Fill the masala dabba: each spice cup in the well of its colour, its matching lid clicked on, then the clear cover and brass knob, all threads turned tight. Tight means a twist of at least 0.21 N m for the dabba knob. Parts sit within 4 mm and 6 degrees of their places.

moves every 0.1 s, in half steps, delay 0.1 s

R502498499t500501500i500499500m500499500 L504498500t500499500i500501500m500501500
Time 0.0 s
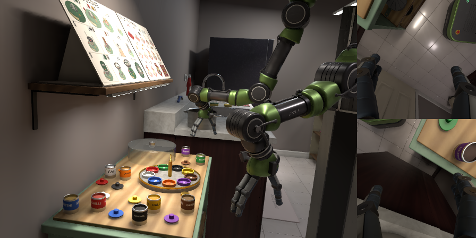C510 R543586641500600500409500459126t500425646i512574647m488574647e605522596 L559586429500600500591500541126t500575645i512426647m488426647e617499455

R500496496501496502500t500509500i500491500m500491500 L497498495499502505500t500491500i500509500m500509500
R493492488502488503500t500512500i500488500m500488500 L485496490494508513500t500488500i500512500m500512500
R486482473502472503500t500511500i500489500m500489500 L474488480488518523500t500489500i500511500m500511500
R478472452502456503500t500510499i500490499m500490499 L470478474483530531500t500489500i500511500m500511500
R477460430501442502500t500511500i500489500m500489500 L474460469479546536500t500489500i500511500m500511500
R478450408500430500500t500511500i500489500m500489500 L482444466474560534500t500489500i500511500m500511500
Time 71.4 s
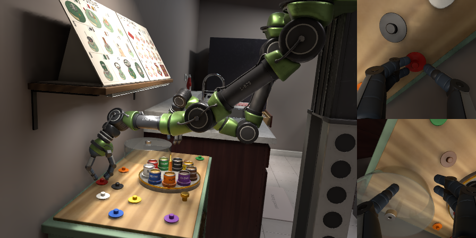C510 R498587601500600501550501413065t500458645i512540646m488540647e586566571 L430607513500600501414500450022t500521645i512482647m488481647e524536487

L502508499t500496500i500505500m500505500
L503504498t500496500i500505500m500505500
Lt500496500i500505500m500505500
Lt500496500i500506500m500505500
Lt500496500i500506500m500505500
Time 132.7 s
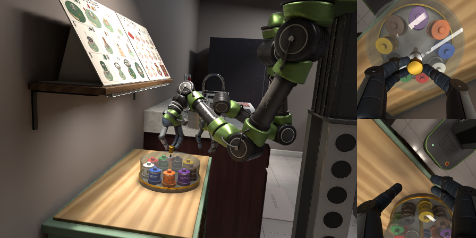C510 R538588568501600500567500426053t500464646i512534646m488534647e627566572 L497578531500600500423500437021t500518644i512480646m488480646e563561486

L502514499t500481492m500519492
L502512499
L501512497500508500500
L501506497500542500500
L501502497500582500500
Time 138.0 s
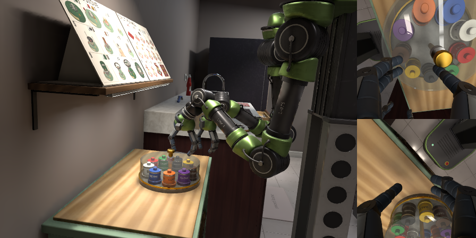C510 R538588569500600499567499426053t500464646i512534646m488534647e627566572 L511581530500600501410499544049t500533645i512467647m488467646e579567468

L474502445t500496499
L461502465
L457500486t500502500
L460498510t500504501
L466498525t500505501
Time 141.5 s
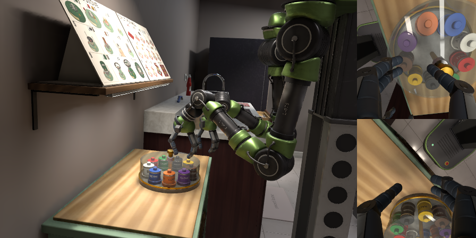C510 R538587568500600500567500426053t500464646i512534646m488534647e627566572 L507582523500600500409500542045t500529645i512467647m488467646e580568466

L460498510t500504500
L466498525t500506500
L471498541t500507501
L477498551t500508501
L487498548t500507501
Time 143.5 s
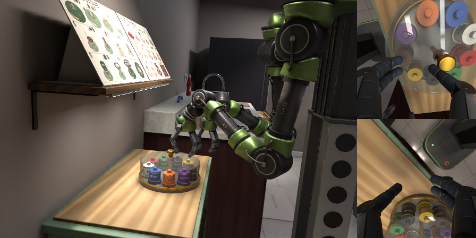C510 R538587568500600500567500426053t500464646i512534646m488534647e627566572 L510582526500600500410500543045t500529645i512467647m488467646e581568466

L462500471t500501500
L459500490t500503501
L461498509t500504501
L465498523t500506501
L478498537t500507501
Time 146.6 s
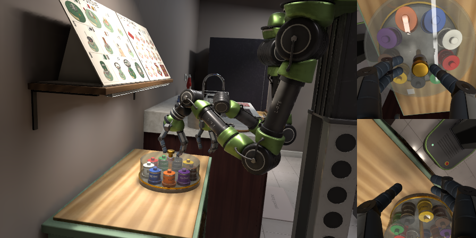C510 R538588568501600500567499426053t500464646i512534646m488534647e627566572 L498582531500600500409500542045t500531646i512470647m488469647e572566473

L487494505500460500500t500495500i500505500m500505500
L492496502500420500500t500497499i500503499m500502500
L497498499500390500500t500490497i500508498m500508498
L499498498500374500500t500497499i500503499m500502499
L502498499499368503500t500493498i500506499m500505499
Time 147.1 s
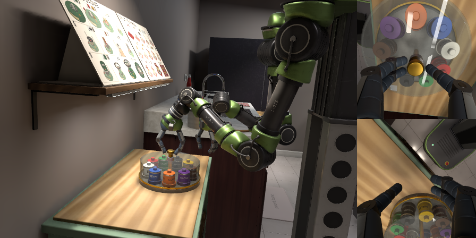C510 R538588568501600500567499426053t500464646i512534646m488534647e627566572 L497582531501600500400501493028t500522644i512477646m488477645e569564478

L502498499499374503500t500504502i500498501m500498501
L500496500499406503500i500497501
Lm500498501
hold
hold
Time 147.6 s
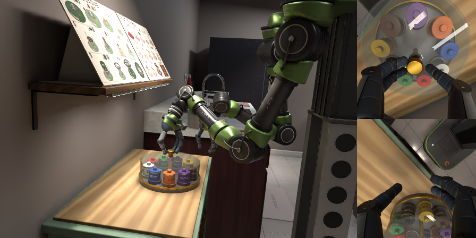C510 R538588568501600500567499426053t500464646i512534646m488534647e627566572 L496581531500600500421500439034t500526646i512475647m488475646e564561485

hold
hold
Lt500495500i500504500m500504500
L502500499500502500500t500494500i500505500m500505500
Lt500494500i500505500
L503500498500510500500t500494500i500500499m500505500
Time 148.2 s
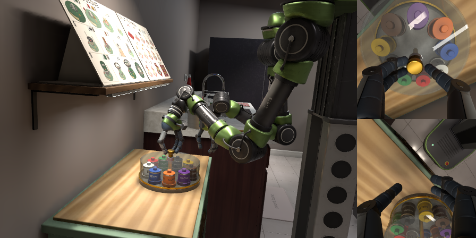C510 R538588568501600500567499426053t500464646i512534646m488534647e627566572 L497581531500600500421500439027t500522646i512477647m488478647e564561485

L501500497500544500500t500494500i500499500m500499500
L501500497500582500500t500487495i500510497m500509497
L502500499500612500500t500477488i500520493m500517493
L504500500500628500500t500468481i500528489m500527488
L503498498501632502500
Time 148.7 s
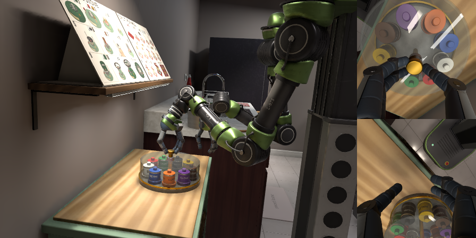C510 R538588568501600500567499426053t500464646i512534646m488534647e627566572 L496582531501600500405501469022t500518645i512479646m488479646e567563481

L503498498501628502500m500526489
L503496498502594503500
hold
L502498496501524502500
hold
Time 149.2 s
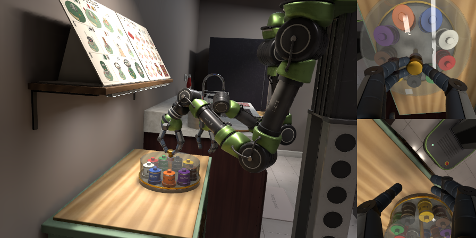C510 R538588568501600500567499426053t500464646i512534646m488534647e627566572 L497582532500600500409500542020t500518645i512480646m488481646e571565474

hold
hold
L502498499
hold
hold
hold
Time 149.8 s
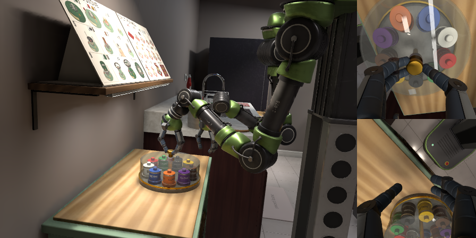C510 R538588568501600500567499426053t500464646i512534646m488534647e627566572 L497582532500600500410500544020t500517645i512480646m488480646e571565474

L502498496t500473486i500522492m500522492
L501498495501498502500t500488495i500510497m500510497
Lt500501500i500499500m500499500
L501498495500490500500t500502500i500498500m500498500
L501498495500456500500t500502500i500497500m500497500
L502498496500416500500t500502500i500496500m500497500
L502500496500386500500t500502500i500498500
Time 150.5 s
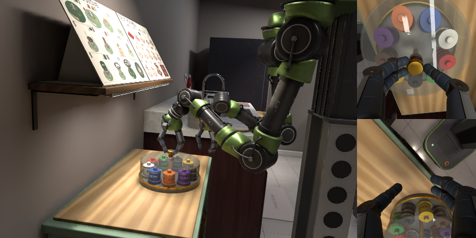C510 R538588568501600500567499426053t500464646i512534646m488534647e627566572 L497581531500600500406500533027t500521645i512477646m488477646e570565475

L502500499500370500500
L502498499499366503500m500501500
L502496499499370503500t500502500m500501500
L500496500499404503500m500500501
Lt500502500m500499500
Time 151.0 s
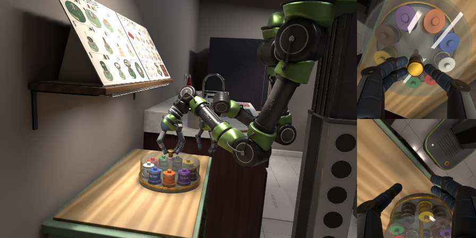C510 R538588568501600500567499426053t500464646i512534646m488534647e627566572 L497582531500600500413501450031t500524645i512476646m488477646e565562484

Lt500502500i500499500
Lm500499500
hold
hold
Lt500496500i500504500m500504500
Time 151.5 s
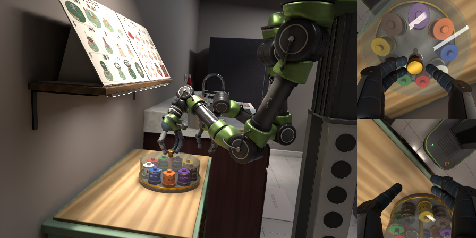C510 R538588568501600500567499426053t500464646i512534646m488534647e627566572 L497581531500600500423500437034t500526645i512475646m488475647e564561485

L502500499500502500500t500495500m500505500
Li500504500m500505500
L503498498500504500500t500495500i500504500m500505500
Lt500495500i500499500m500499500
L501498497500510500500t500495498i500504499m500505498
L501500497500540500500t500482492i500514495m500515494
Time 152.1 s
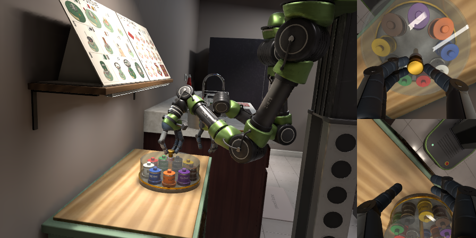C510 R538588568501600500567499426053t500464646i512534646m488534647e627566572 L497581531500600500421500438025t500520646i512478647m488479647e564561485

L502500499500576500500t500472485i500524491m500525490
L502498499500602500500t500470483i500527489m500527489
L502498499501614502500
L502498499501614502500t500470484m500526489
L503498498501608502500
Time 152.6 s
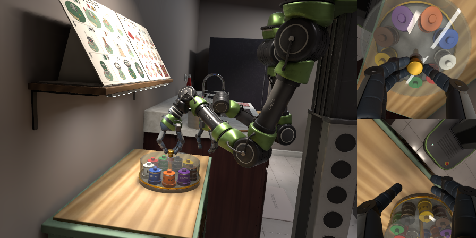C510 R538588568501600500567499426053t500464646i512534646m488534647e627566572 L497582532501600500401501488020t500518644i512480646m488481646e569564478

L503496498501594502500
L503496498501580502500
L502498496501554502500
L501498495501532502500
L500498493
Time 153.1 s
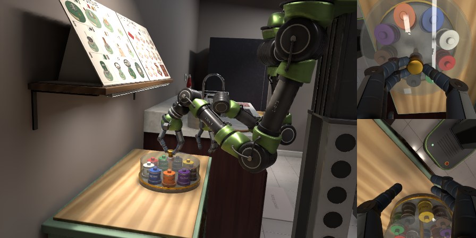C510 R538588568501600500567499426053t500464646i512534646m488534647e627566572 L497582532500600500409500541020t500518644i512480646m488483646e571565474

Li500527488m500522490
hold
hold
L501498497500500500500
hold
hold
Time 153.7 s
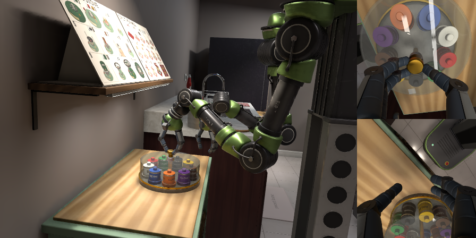C510 R538588568501600500567499426053t500464646i512534646m488534647e627566572 L497581532500600500410500543019t500518644i512479646m488484646e571565474

hold
L501498497500500500500
hold
hold
hold
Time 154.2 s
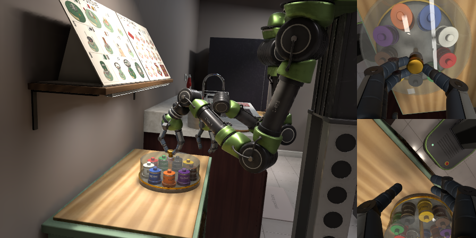C510 R538588568501600500567499426053t500464646i512534646m488534647e627566572 L497581532500600500409500542019t500518644i512479646m488483646e571565474

L502498499500500500500
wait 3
L501498495500504500500t500476488i500523490m500518492
L499498491500506500500t500491496i500509497m500507497
Lt500501500i500499500m500499500
L499498491500496500500t500502500i500498500m500498500
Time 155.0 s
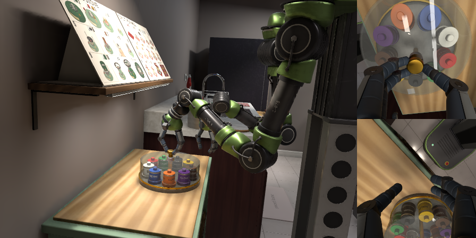C510 R538588568501600500567499426053t500464646i512534646m488534647e627566572 L497581532500600500410500543021t500519644i512479646m488483646e571565474

L499500491498468501500t500503500i500497500m500497500
L500500493500434500500t500503500i500497500m500497500
L501500495500410500500i500498500
L501498497501402502500
L500498500499426503500
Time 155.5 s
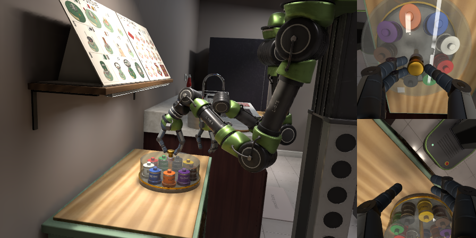C510 R538588568501600500567499426053t500464646i512534646m488534647e627566572 L497582531501600500401501511030t500523644i512475647m488478646e570565477

hold
L502498499t500499500
hold
hold
hold
